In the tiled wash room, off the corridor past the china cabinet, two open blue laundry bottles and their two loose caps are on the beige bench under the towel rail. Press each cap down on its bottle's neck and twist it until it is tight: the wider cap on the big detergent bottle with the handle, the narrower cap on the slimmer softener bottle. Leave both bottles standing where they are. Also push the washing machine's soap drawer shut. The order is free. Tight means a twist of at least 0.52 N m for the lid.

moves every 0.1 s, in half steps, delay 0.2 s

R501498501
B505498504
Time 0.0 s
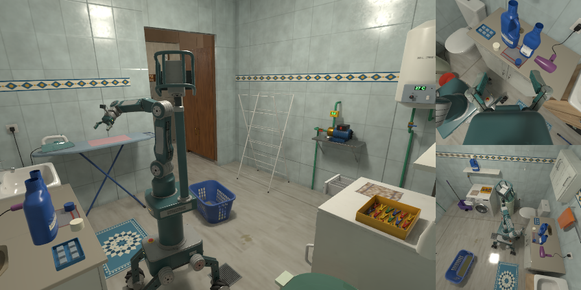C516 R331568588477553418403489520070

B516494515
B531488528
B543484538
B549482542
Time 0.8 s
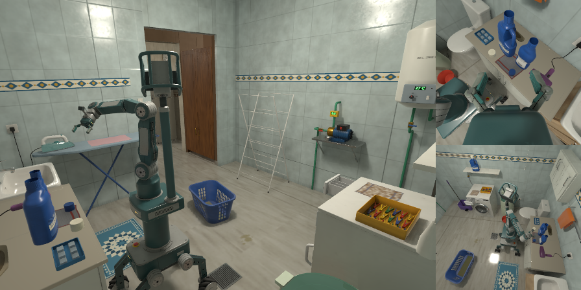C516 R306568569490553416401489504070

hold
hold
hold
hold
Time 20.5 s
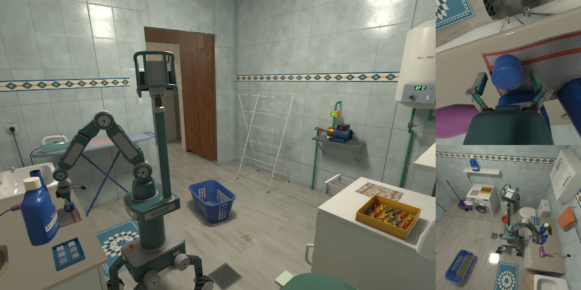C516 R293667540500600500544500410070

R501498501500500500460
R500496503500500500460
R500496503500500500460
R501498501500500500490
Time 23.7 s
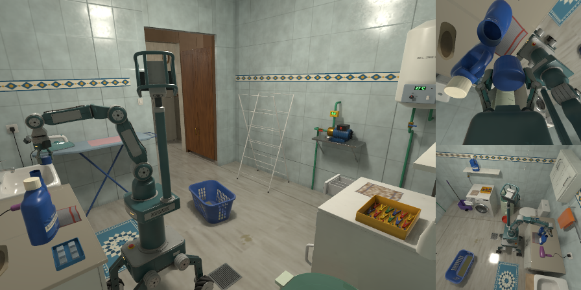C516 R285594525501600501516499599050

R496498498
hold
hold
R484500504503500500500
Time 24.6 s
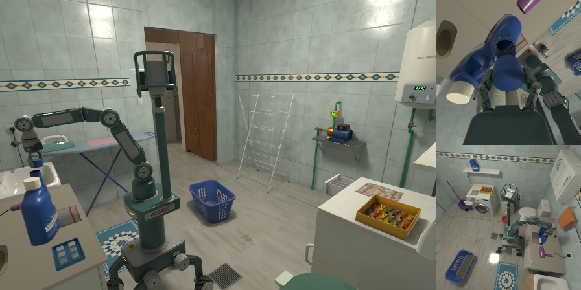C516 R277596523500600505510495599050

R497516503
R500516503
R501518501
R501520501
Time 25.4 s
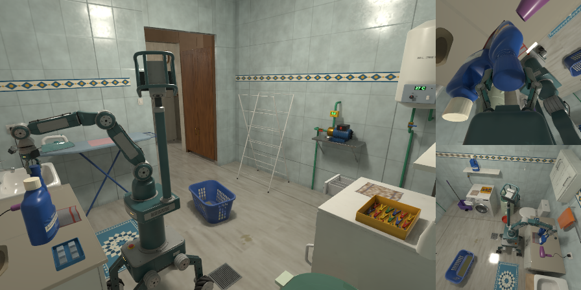C516 R274606523500600507510493599050

R501510504497500500500
hold
R501500501
hold
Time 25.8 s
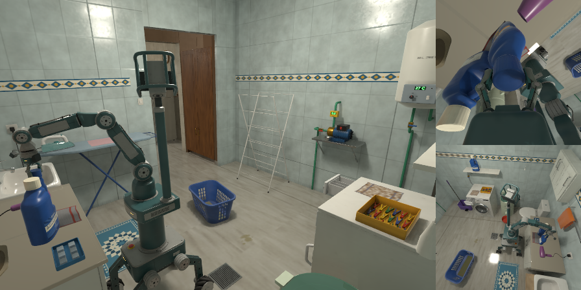C516 R274609523500600506510494599050

R501502501
R501514501494500500500
R501528501489500500500
R501544501490500498500
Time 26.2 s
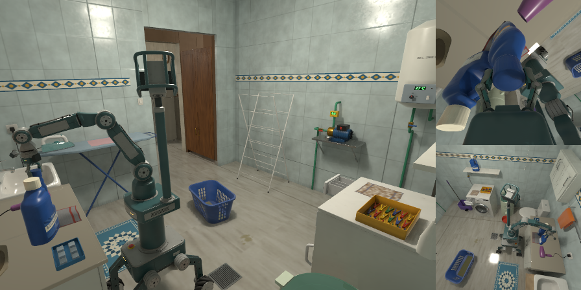C516 R274609523500600506510494599050

R503556503
R503554503500500494500
R503544503
hold
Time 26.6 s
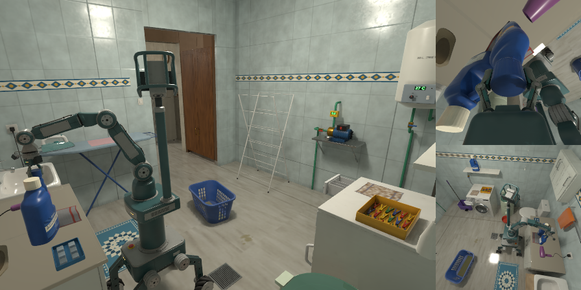C516 R274614523499600500510500599049

hold
R501532501502516496500
R501534501502538496500
R500534500503568497500
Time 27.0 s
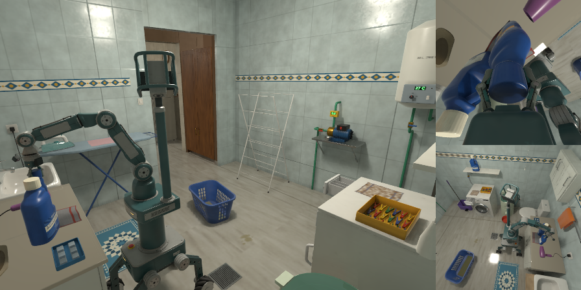C516 R274615523500600500512500599048

R500536500503594497500
R499536501503608497500
R500534503503610497500
R500534503503610497500
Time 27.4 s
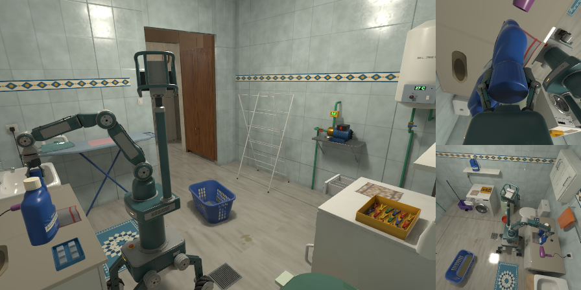C516 R274615523500600500562501579048

R499534501504610496500
R499534501504610496500
R500534503504608496500
R501534504503608497500
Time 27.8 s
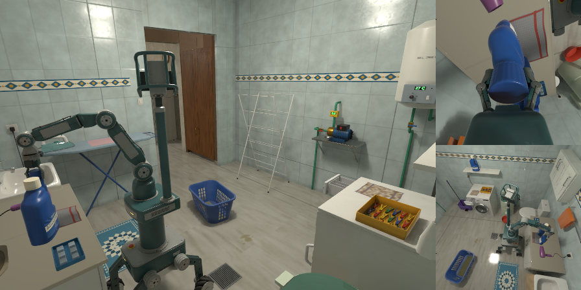C516 R273615522500600499599500510048

R500534503504610496500
R500534503504610496500
R501534504504610496500
R501534504504610496500
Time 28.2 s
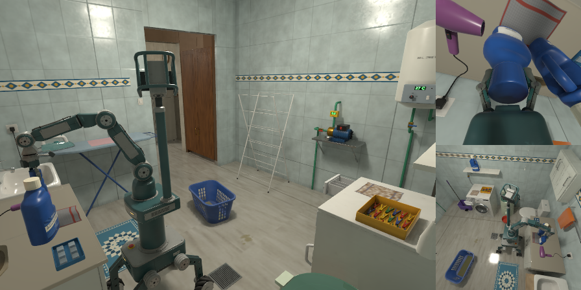C516 R273615523499600499577500436048

R501534504504610496500
R501534504504608496500
R501534504504608496500
R504534504504610496500
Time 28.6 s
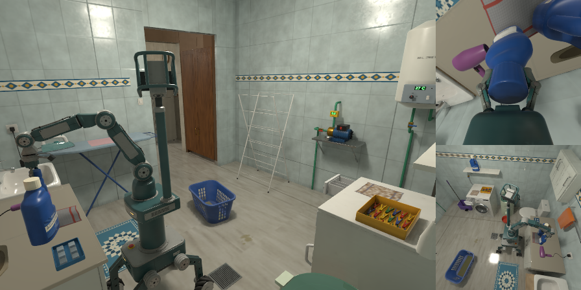C516 R273615523499600499508499400048

R504534504504610496500
R504534504504610496500
R506534503504602496500
R504534502504564496500
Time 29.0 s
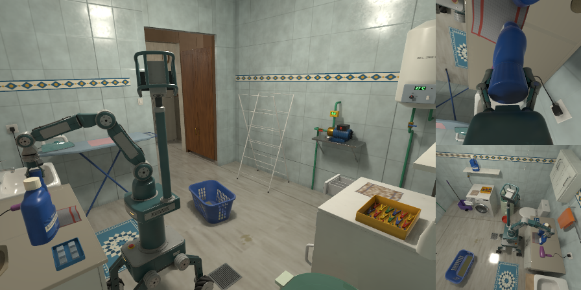C516 R273615524499600499434499425048

hold
R503534503503506494500
hold
hold
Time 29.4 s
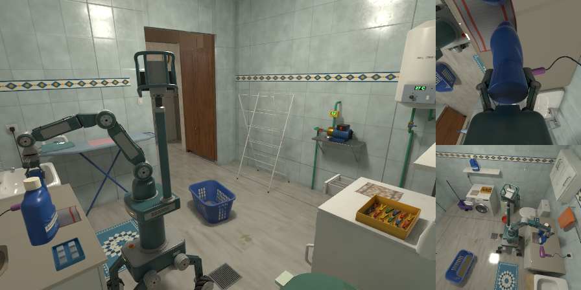C516 R273616524499600499411499455048

R503522500503500497500
R501510501501500499500
R501500501
R503490503500498500500
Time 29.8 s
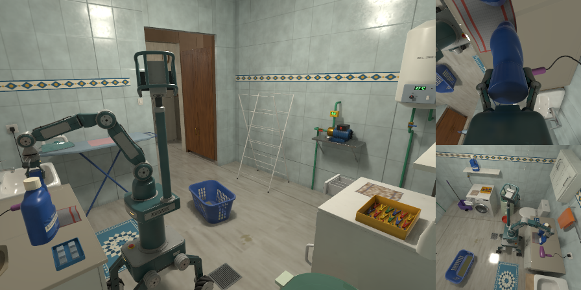C516 R273616524499600499410498456048

R513482502500488500500
R527478500500472500500
R553478495499448499500
R575486493499426499500
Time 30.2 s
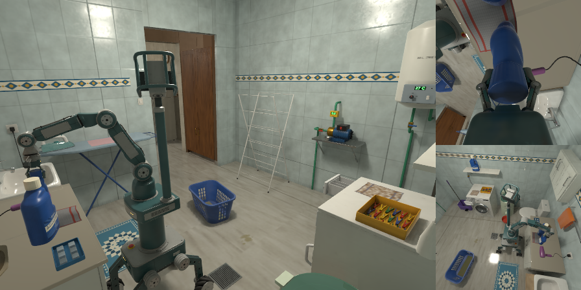C516 R275615524499600499413499450048

R591484490499410499500
R597486490499402499500
R600488490499400499500
R598490489500398500500
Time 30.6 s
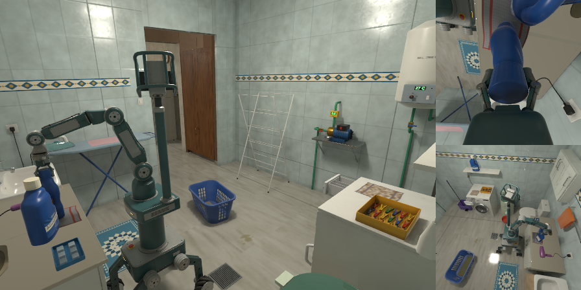C516 R291613521500600498454498411048

R591490484500398500500
R583492478501400499500
R570492463500400497500
R552490450499400499500
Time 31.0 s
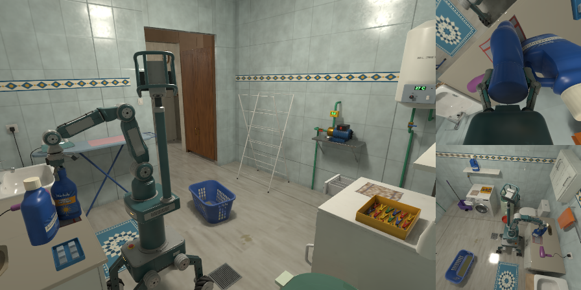C516 R311613518501600499528499404048

R530490438499406499500
R511492433500414500500
R499492436500430500500
R491492449499448499500
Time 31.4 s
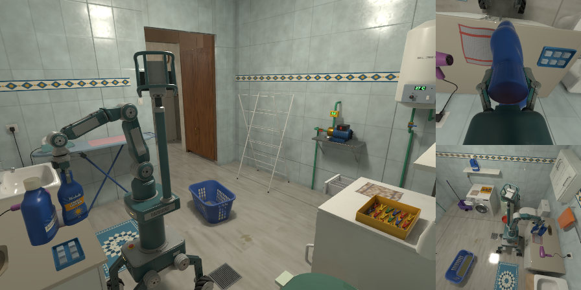C516 R321613506502600500584498446048

R489494464499466499500
R492498480499482501500
R499496493499492501500
R500492500
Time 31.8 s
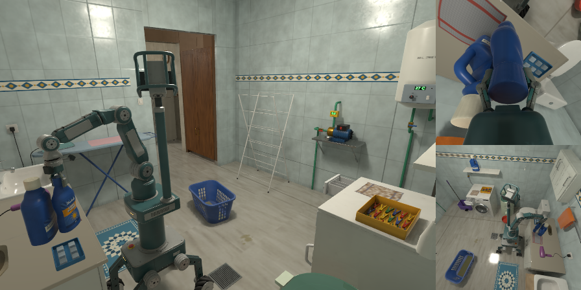C516 R319613496502600500598498478048

hold
hold
hold
R500502503
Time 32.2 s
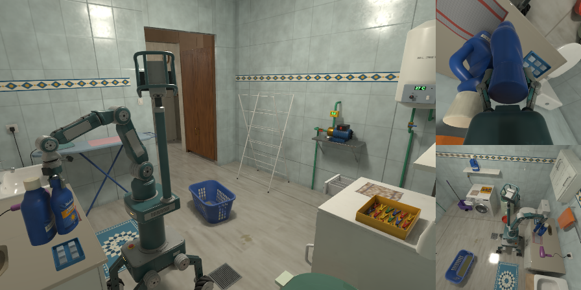C516 R319614495502600500598498480048

R501514504501500499500
R501522504
R501522504504506499500
R500528506504532499500
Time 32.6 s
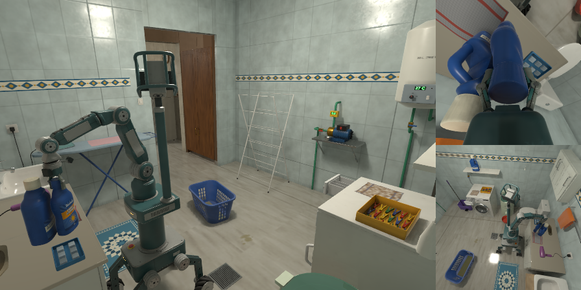C516 R319616495502600500598498480048

R500532506503562497500
R497534506504578499500
R498532507504576496500
R500532506503550497500
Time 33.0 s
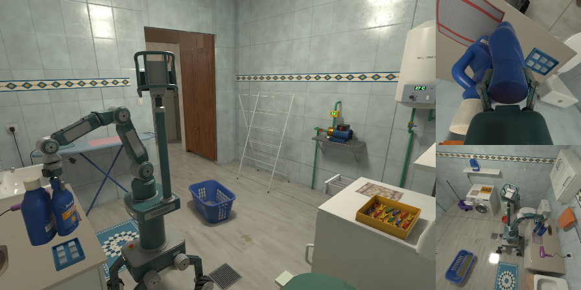C516 R319616495501600500588499453048

hold
hold
hold
R503538506504514496500
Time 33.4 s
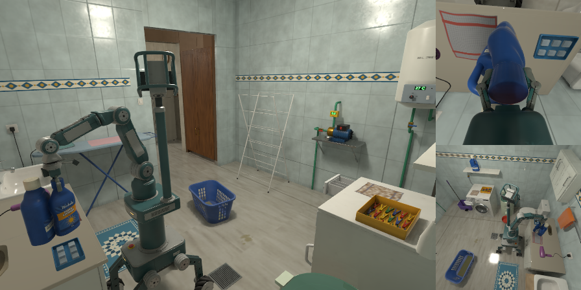C516 R319616495501600500572499430048

R504542504506524497500
R504546504506528497500
R501550504506532497500
R500554506504534496500
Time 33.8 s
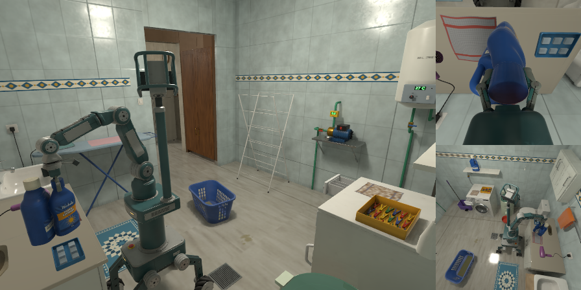C516 R319616495501600500565499424048

R500556506504534496500
R500548506503532497500
R500542506504532499500
R500540506504522499500
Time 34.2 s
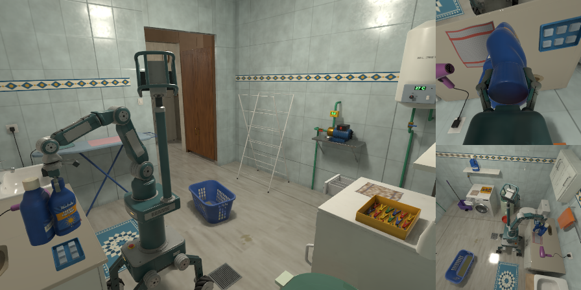C516 R319616495501600500547499412049

hold
hold
R500524503501504499500
R501510504501502499500
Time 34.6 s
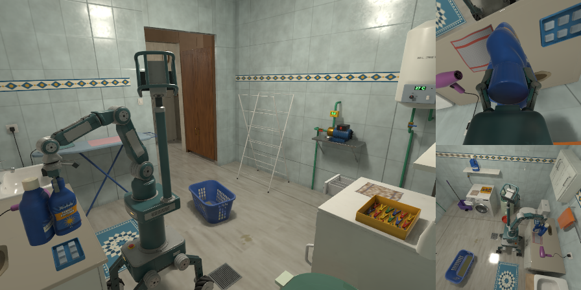C516 R319616495501600500538499407048

R503496503500500500500
R503484506
R502476514500508500500
R503474530499522501500
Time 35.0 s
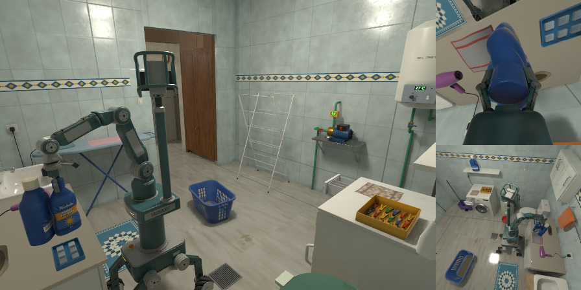C516 R320616495501600500538500407048

R499480558500546500500
R488486579500568500500
R465490581500584500500
R443492571500592500500
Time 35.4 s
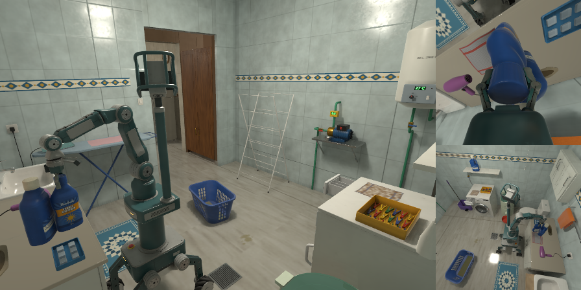C516 R319613503501600499514499401048

R420492555501592501500
R406492540501588501500
R398492528500584503500
R398492525500580503500
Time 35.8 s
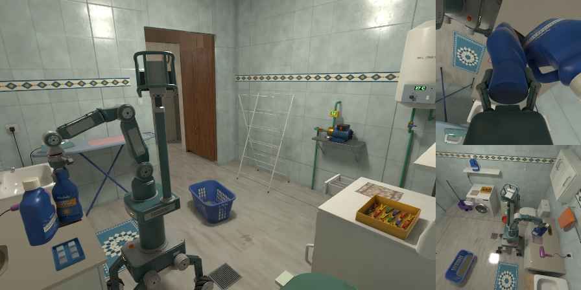C516 R306613517501600499450500414048

R404492523500574503500
R414490519500566500500
R427490515500556500500
R444492513499544501500
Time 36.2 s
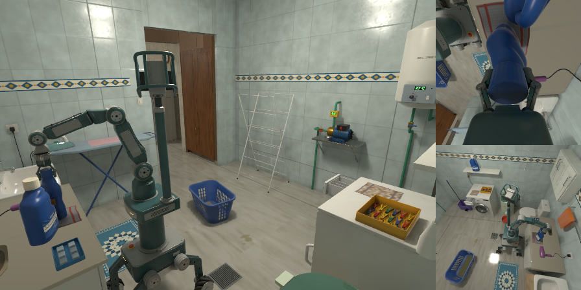C516 R285613522500600499411500455048

R463496510500530503500
R478498506501518501500
R491500502500508500500
R499498501
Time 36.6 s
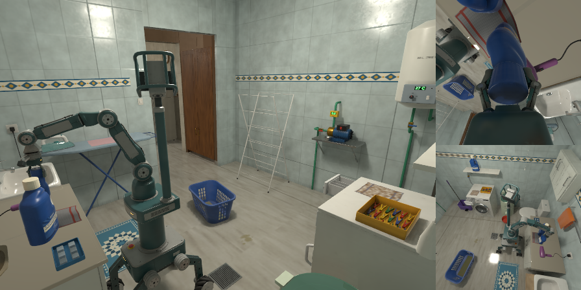C516 R274614524500600499402499483048

R501500501
R501504501499500501522
R501502501
hold
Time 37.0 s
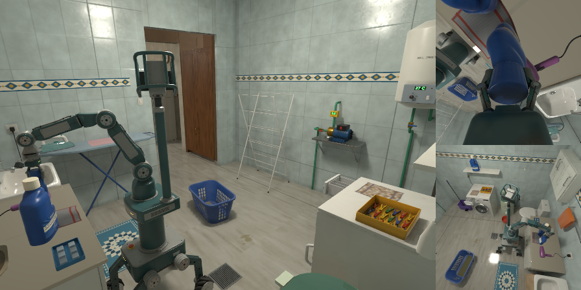C516 R273615524500600499401499485048

hold
hold
hold
R503498503
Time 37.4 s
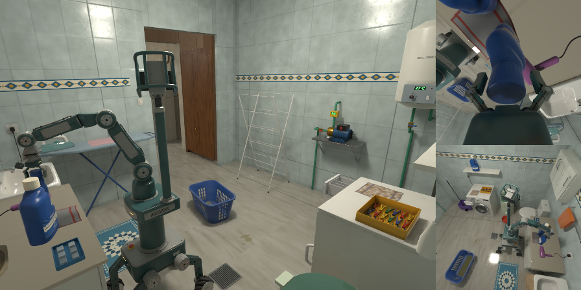C516 R273615524499600498401499485070

R503496503
R501482501
R501462501
R503432503
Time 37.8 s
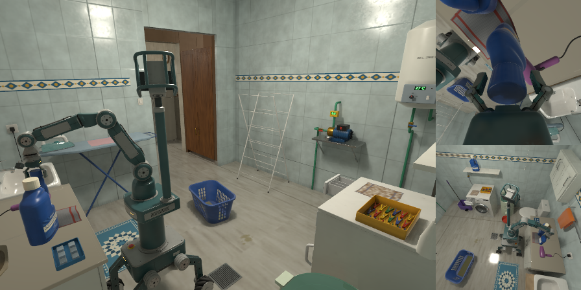C516 R273615524499600498401499485070

R508412500498502504482
R533410489486514521500
R558422477473526536466
R577428478461532541500
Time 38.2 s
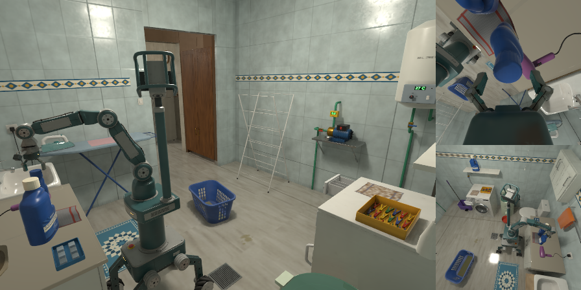C516 R275601523496600497401496487065

R585434477452532539472
R577448462442530537500
R559468443438528533478
R531492431441522524500
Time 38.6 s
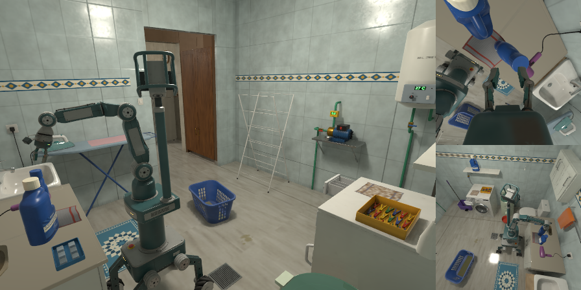C516 R291586517464589472407468516021

R507510428450516516493
R495516445466510510500
R496512466478504506500
R498504486489500502500
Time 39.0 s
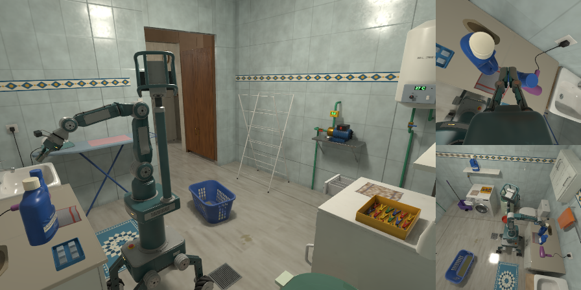C516 R296585503445566448417465543000

hold
hold
hold
hold
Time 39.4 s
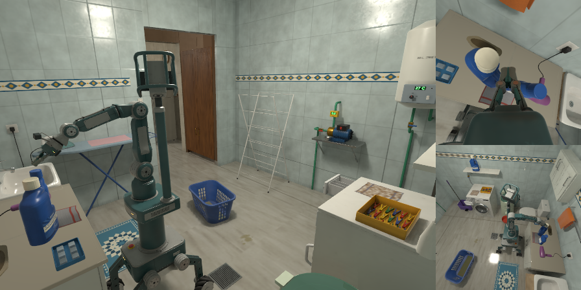C516 R296587500444561444418467546000

R497498503
hold
R499498501
R499498501500502500500
hold
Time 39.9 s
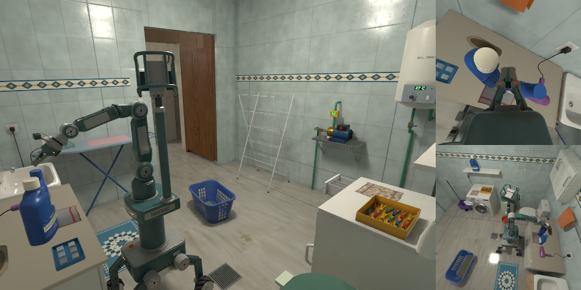C516 R296587500444561444418467546000

hold
B498501503
B492505510
B483510522
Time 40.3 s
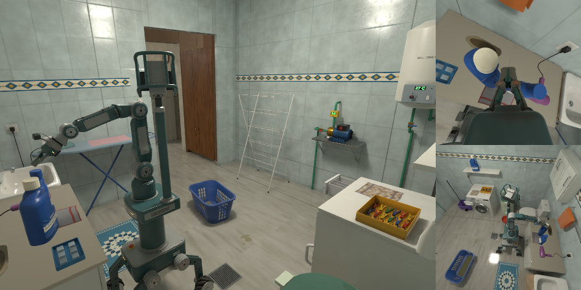C516 R296587500443561445418467547000

B473515534
B465519544
B457522553
B451525562
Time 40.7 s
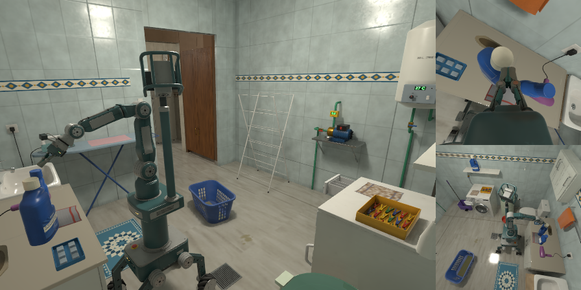C516 R312587495448561440415467540000

B446527569
B440529576
B437532577
B438531577
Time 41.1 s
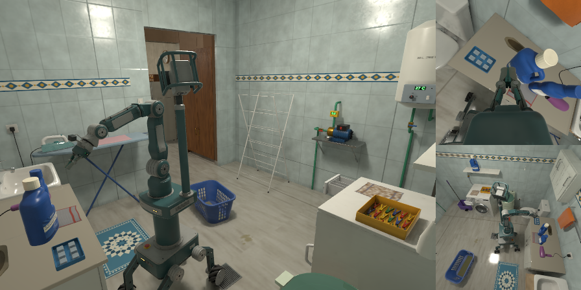C516 R353587489460561431409467524000

B440529576
B442528574
B445526570
R503498503 B450525564
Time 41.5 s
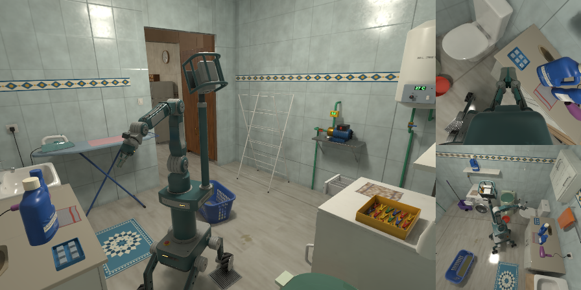C516 R407587491477561424406467502000

B457523555
B465519547
B472515537
B480511526
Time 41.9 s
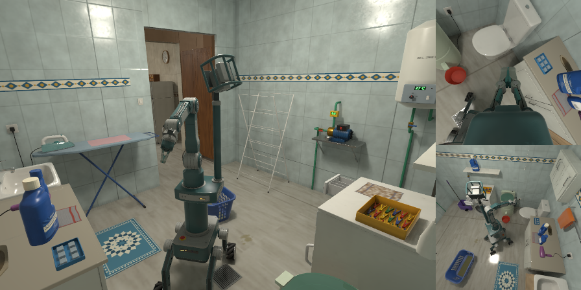C516 R448587503491561421407466485000

B489506514
B496505507
B498509511
B495519521
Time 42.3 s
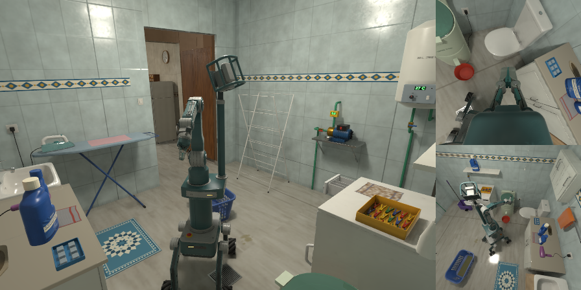C516 R461587509496561421408467479000

B491530532
B488539543
B485546553
B482552561
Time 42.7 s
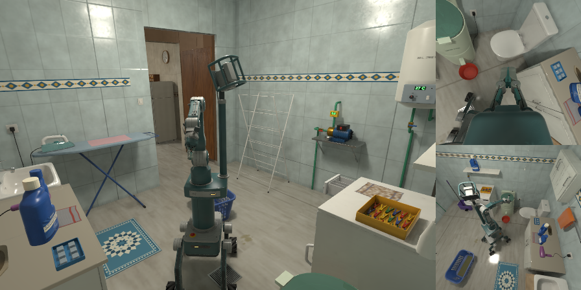C516 R479587510502561421410467472000

B479557567
B477560573
B476562576
B476564577
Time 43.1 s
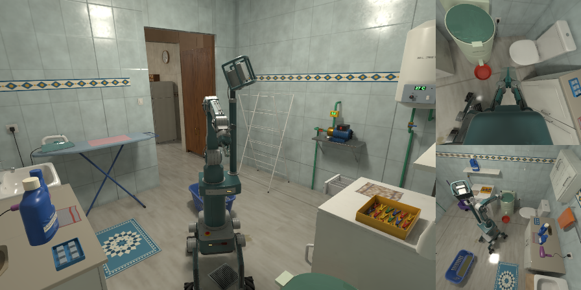C516 R527587521517561423417467455000

B476564577
B477562574
B478558570
B481553563
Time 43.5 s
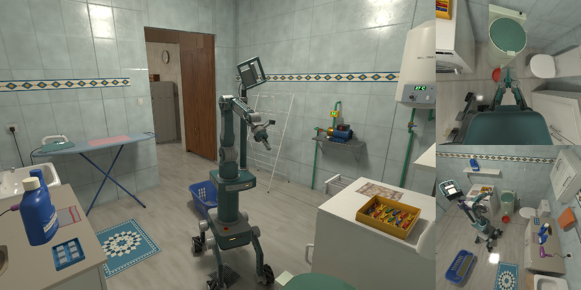C516 R581587545534561429429467438000

B483547556
B486540548
B489531538
B493522526
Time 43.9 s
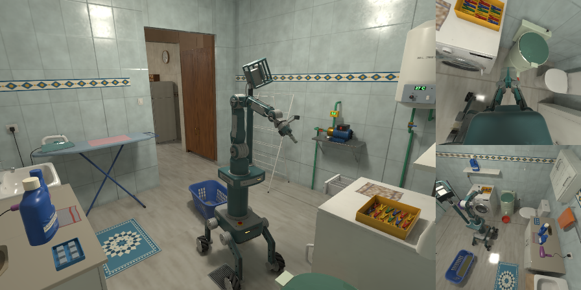C516 R618587574546561436442466426000

B497512514
hold
hold
hold
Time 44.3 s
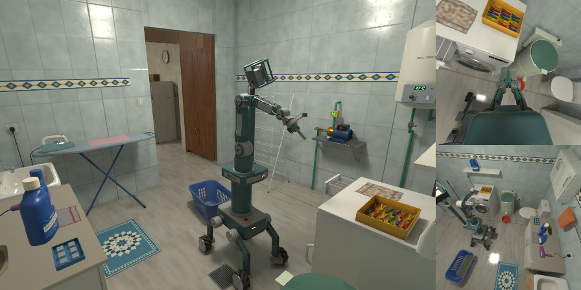C516 R631587586550561439447466422000

hold
hold
hold
hold
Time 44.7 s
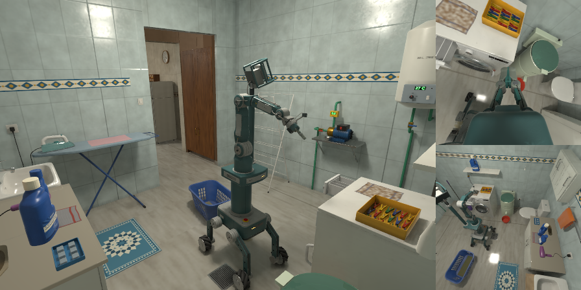C516 R630587585551561439447467422000

hold
hold
R504508510500498500500
R515524522500494500500
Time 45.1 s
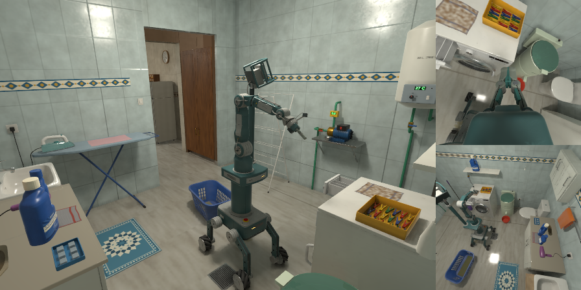C516 R630587585551561439447467422000

R529548541500490500500
R540568556500484500500
R547580566500480500500
R549582569500480500500
